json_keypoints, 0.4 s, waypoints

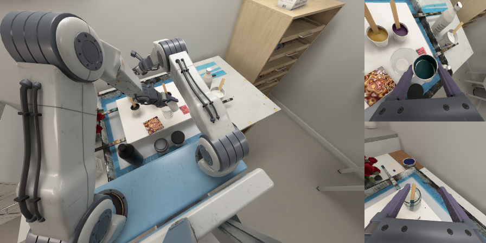R 992 -37 302, 60 59 -54, 70 -71 0, 80. L 667 -184 274, 22 -60 -77, -39 -78 49, 59. Camera 222 -31 814, 47 -24 -85, -45 -89 0
{"right": {"points": [921.0, -107.7, 366.9, 957.3, -1.3, 301.6, 1027.7, -72.3, 301.7]}, "left": {"points": [639.8, -112.5, 366.7, 651.5, -214.8, 293.6, 682.1, -153.2, 254.8]}}

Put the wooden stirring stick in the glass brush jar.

{"right": {"points": [920.9, -107.7, 367.0, 957.2, -1.3, 301.6, 1027.7, -72.3, 301.8]}, "left": {"points": [653.9, -111.6, 358.3, 666.4, -219.0, 293.3, 678.2, -160.0, 244.4]}}
